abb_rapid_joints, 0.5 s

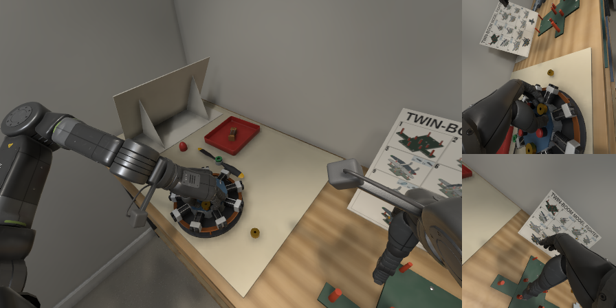R joints 113 49 -66 103 -104 98 -131, 528 -231 1074, 0 0 -100, 100 0 0, 96, tips 15 -12 123, 21 106 124, 4 106 125, -13 107 122, -28 104 102. L joints 125 51 -101 129 79 -61 30, 443 122 937, 17 17 -97, -65 76 2, 26, tips 16 -25 125, 23 -67 125, 6 -67 125, -9 -40 60, -21 -39 55. Torso joints 180. Base. Camera 282 -162 1398, 51 53 -68, 67 -74 -8
T_ROB_R: MoveAbsJ [113.2,49.5,-66.4,102.6,-103.5,98.4,-130.9], vmax, fine, tool0;
T_ROB_R: g_MoveTo 96.0;
T_ROB_R: Set_thumb [14.9,-12.0,123.1];
T_ROB_R: Set_index [21.1,105.6,124.2];
T_ROB_R: Set_middle [3.9,106.3,125.3];
T_ROB_R: Set_ring [-12.5,106.7,121.6];
T_ROB_R: Set_little [-28.1,104.4,102.2];
T_ROB_L: MoveAbsJ [125.4,50.9,-101.5,128.9,78.6,-61.4,30.1], vmax, fine, tool0;
T_ROB_L: g_MoveTo 26.3;
T_ROB_L: Set_thumb [15.8,-25.4,124.6];
T_ROB_L: Set_index [23.2,-66.8,125.4];
T_ROB_L: Set_middle [6.2,-66.7,125.1];
T_ROB_L: Set_ring [-9.0,-39.5,59.7];
T_ROB_L: Set_little [-21.2,-38.8,54.6];
Set_torso [179.7];
Set_base [0.0,0.0,0.0];

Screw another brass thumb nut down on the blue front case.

T_ROB_R: MoveAbsJ [113.4,49.4,-66.3,102.7,-103.4,98.5,-130.9], vmax, fine, tool0;
T_ROB_L: MoveAbsJ [128.4,38.8,-103.1,129.5,71.0,-82.6,73.4], vmax, fine, tool0;
T_ROB_L: g_MoveTo 4.3;
T_ROB_L: Set_thumb [16.7,-38.5,122.0];
T_ROB_L: Set_index [23.4,-60.2,124.1];
T_ROB_L: Set_middle [6.2,-60.8,123.9];
T_ROB_L: Set_ring [-9.9,-40.5,64.0];
T_ROB_L: Set_little [-20.6,-38.8,57.7];
Set_torso [178.8];
